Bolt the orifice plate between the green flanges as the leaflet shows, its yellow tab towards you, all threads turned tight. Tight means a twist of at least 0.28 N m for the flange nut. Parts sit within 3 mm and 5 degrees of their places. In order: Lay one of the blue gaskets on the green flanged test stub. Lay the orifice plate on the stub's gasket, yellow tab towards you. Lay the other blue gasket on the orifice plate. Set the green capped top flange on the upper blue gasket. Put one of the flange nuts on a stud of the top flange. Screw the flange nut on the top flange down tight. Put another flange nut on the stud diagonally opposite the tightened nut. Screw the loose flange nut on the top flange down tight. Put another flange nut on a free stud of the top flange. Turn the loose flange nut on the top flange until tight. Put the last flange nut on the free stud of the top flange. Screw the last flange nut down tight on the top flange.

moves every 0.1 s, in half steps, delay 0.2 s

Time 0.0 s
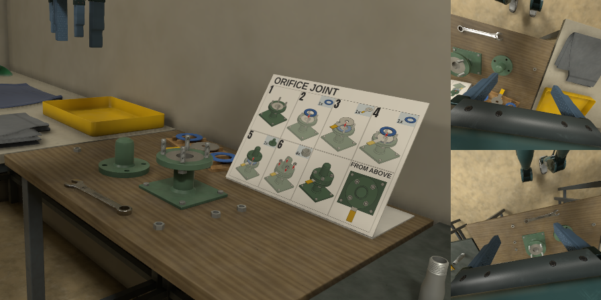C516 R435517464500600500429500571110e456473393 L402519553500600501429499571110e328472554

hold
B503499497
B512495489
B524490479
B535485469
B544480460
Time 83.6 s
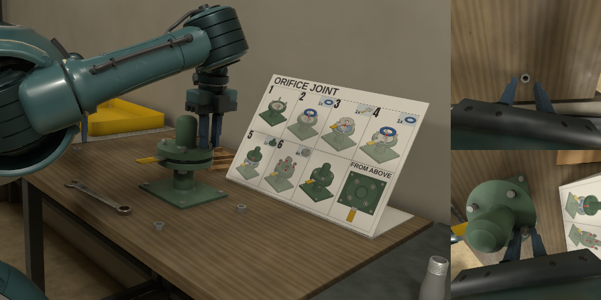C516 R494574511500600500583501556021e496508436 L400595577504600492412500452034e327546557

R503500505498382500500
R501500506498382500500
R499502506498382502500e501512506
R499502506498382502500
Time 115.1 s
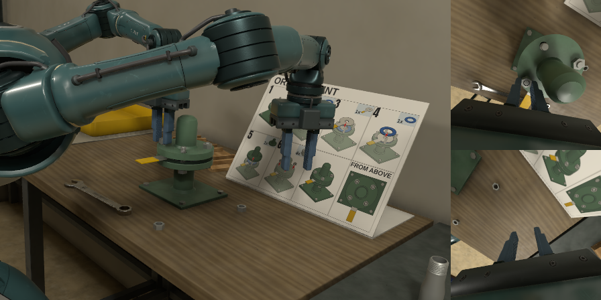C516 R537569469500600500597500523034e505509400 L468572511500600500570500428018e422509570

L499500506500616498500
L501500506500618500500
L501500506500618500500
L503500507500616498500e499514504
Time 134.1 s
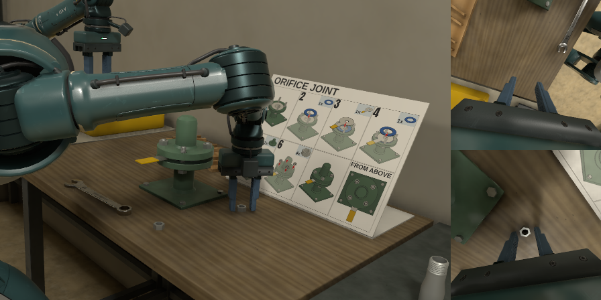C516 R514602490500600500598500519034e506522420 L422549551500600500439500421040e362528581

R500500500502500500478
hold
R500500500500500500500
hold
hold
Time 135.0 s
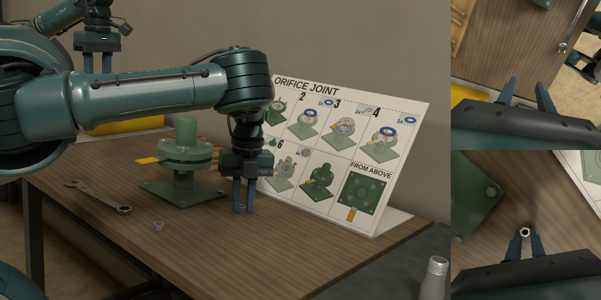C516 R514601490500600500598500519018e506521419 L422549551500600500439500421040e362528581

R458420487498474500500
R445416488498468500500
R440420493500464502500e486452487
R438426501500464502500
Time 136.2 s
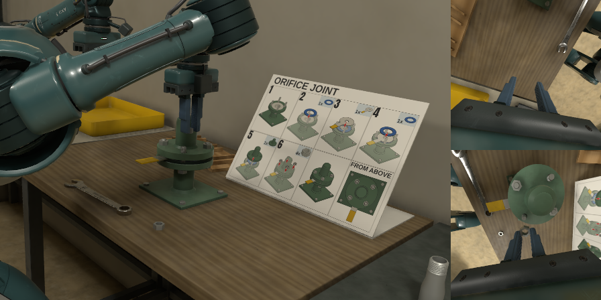C516 R483561497501600500569500572018e498500423 L422549551500600500439500421040e362528581

R500506500
hold
hold
hold
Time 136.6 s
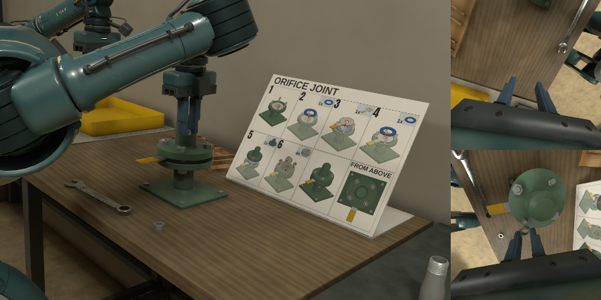C516 R483563497500600500569500572018e498501424 L422549551500600500439500421040e362528581

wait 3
R496510507
R491522512
R492526508
R495524503
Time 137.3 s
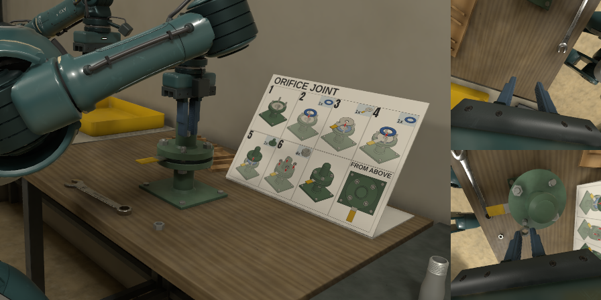C516 R482565498500600500569500572018e498502425 L422549551500600500439500421040e362528581

R500518500
R502512498
R503510497
R503508497
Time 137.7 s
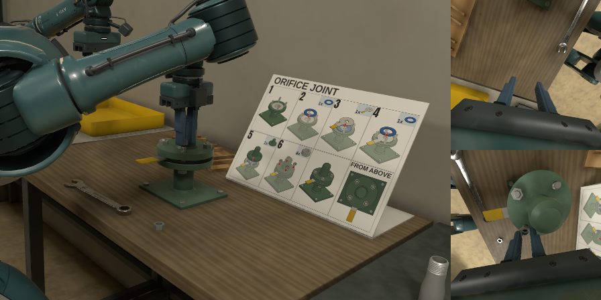C516 R481569499500600500569500572018e499504426 L422549551500600500439500421040e362528581

R502508498
R500510500
hold
hold
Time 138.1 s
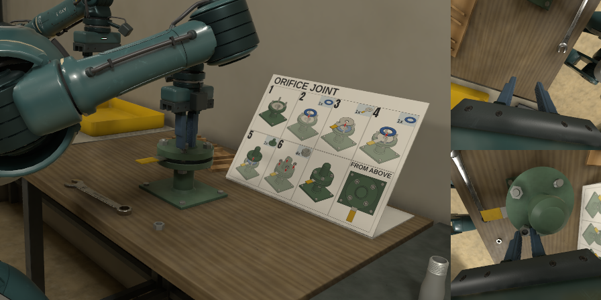C516 R482571498500600500569500572018e499505426 L422549551500600500439500421040e362528581

R498504500500542498500e491484504
R496504499500584498500
R496504499500598498500
R496502501502598498500
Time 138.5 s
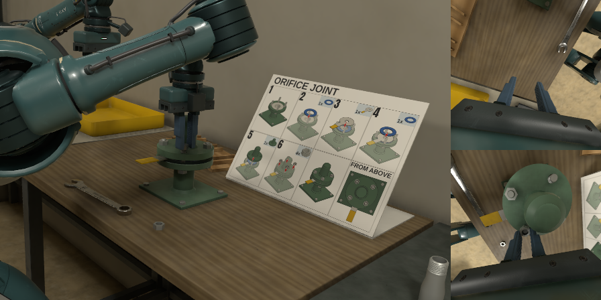C516 R481571498500600500588500547018e498502426 L422549551500600500439500421040e362528581

R496502501502600498500e483472504
R495502503502600498500 L500500500
R497502503502602498500
R497502503502600498500
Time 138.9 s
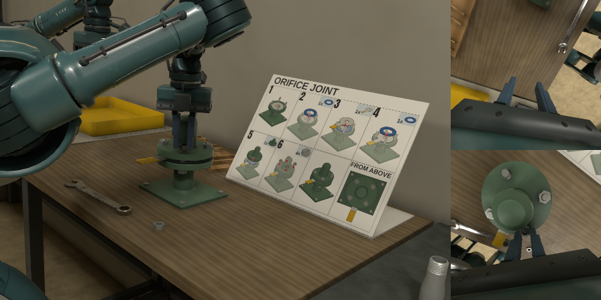C516 R480571498500600499597500474018e495497427 L422549551500600500439500421040e362528581

R499502506502600498500e476468509
R501500506502586498510
R503500503500508498509
R504500499500426498500
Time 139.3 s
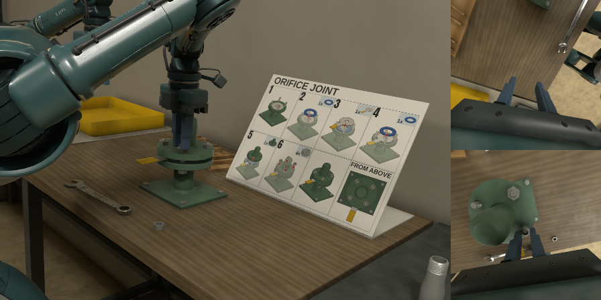C516 R479571498499600499556500417019e490491428 L422549551500600500439500421040e362528581

R505500495500390500500
R505500497498382500500
R504502499498382500500
R504500499498384502500e517528496
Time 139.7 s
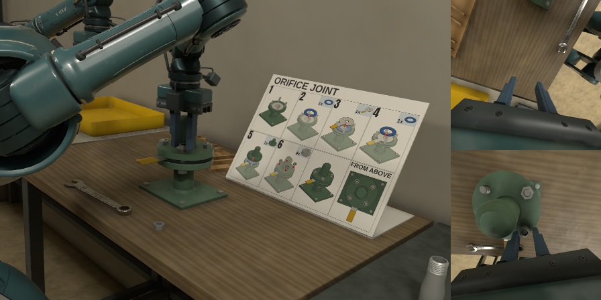C516 R480571498501600500596499473027e495497426 L422549551500600500439500421040e362528581

R506500501498384502500
R505500503498382502500
R503502503498382500500e510524500
R503500503500400500488
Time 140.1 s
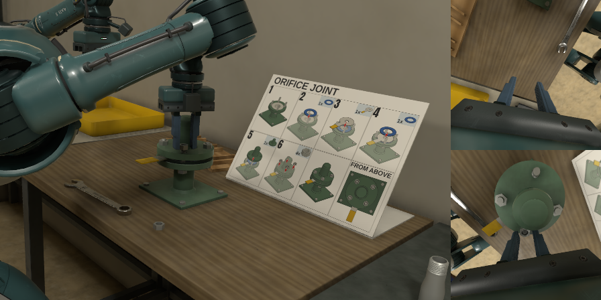C516 R481571498500600500581500558027e499504426 L422549551500600500439500421040e362528581

R500500500500484500500
R498500498500572500500
R495500497502610500500e487472501
R494500499502616498500
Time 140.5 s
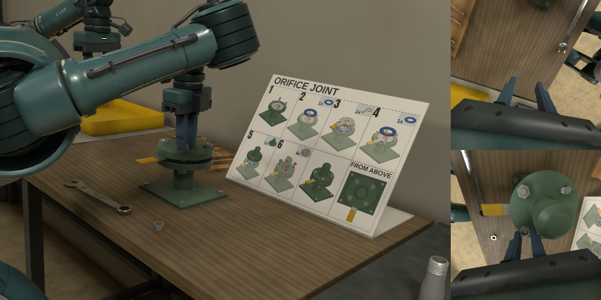C516 R482571498500600500571500570018e499505426 L422549551500600500439500421040e362528581

R494500499502618498500
R496500501502618498500
R495500503502616498500e478466506
R495500503502616498500
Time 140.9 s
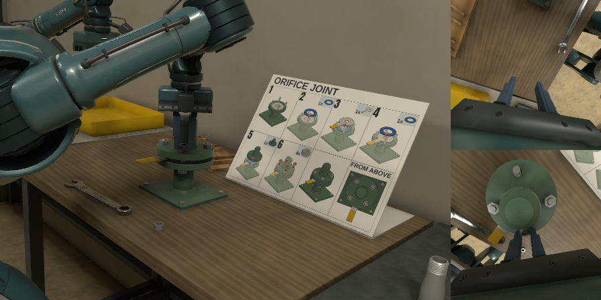C516 R480571498500600500599500488018e496498426 L422549551500600500439500421040e362528581

R497498505502618498500
R499498506502602498510
R502498502502518498509
R503500497500428500500
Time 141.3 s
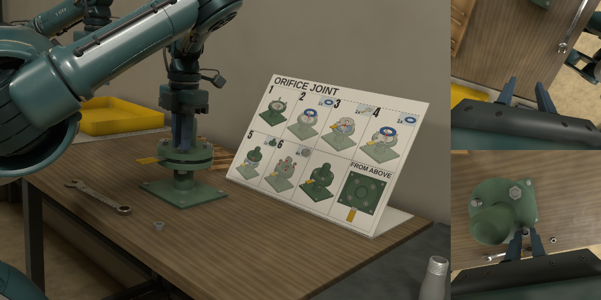C516 R479572499500600500556500417021e491492428 L422549551500600500439500421040e362528581

R505502495498390500500e520526492
R507500497498384500500
R504500499498382500500
R506502499498382500500
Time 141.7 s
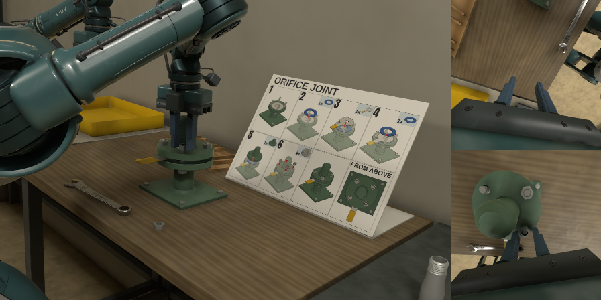C516 R480571498500600500596500473027e495497426 L422549551500600500439500421040e362528581

R506502501498382502500e515526499
R503500503498382502500
R503500503498382500500
R503500503498398500488
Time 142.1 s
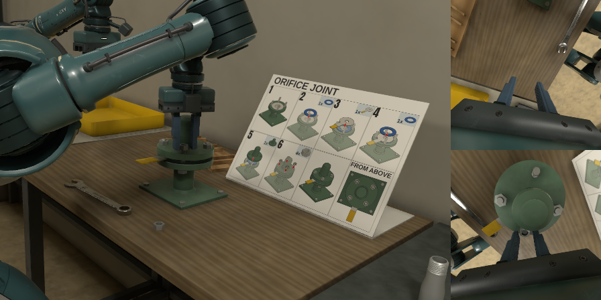C516 R481571498500600500581500558027e498503426 L422549551500600500439500421040e362528581

R502500500500482500500
R498500498502572500500e492480498
R497500497502612500500
R495500497502618498500
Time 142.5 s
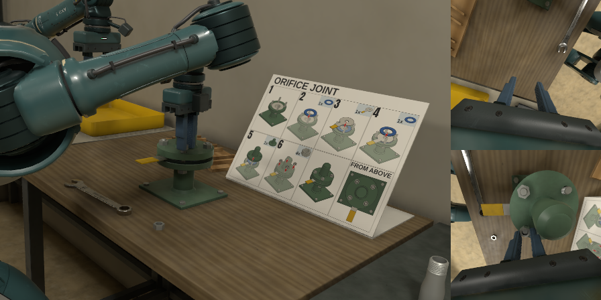C516 R482571498500600500571500570018e499505426 L422549551500600500439500421040e362528581

R494500499502616498500
R496500501502616498500
R496500501502616498500e478466506
R495500503502618498500
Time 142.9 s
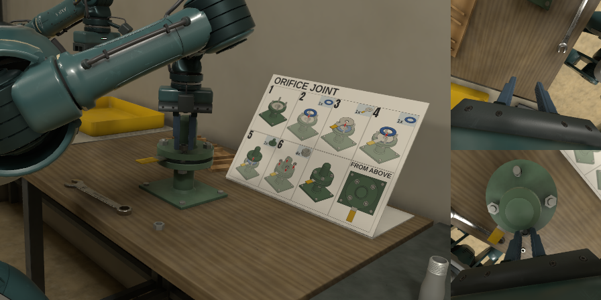C516 R480572498500600500599500488018e496499426 L422549551500600500439500421040e362528581

R497498505502618498500
R499498506502610498500
R499498504502566498500
R502498502500522498500
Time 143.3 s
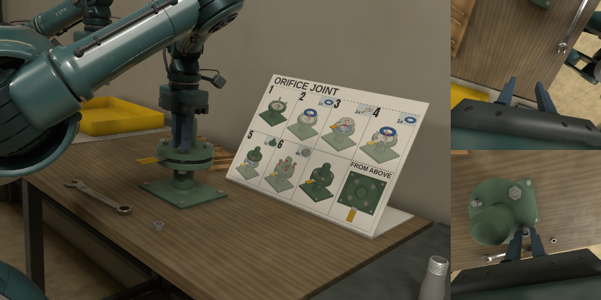C516 R479572499500600500555500416018e491492428 L422549551500600500439500421040e362528581

R502498500500504500500
hold
R502498500500492500510
R504498499500448500509e507508495
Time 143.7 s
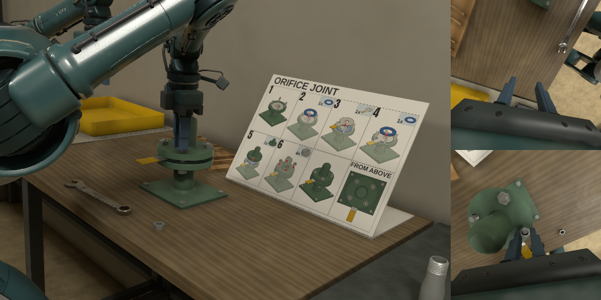C516 R479572499500600500545500411018e490491428 L422549551500600500439500421040e362528581

R505498497498404500500
R503502495498386500500
R505502497498384500500
R504502499498382500500
